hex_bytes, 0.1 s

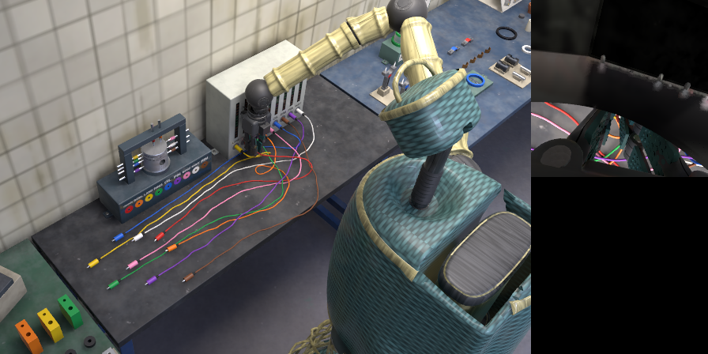R 62 1429 1416, -2 100 1, 73 0 69, 12. Base. Camera 2312, 5 74 67, 100 -7 0

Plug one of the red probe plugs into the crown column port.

83180680080687B7FBF03800800800
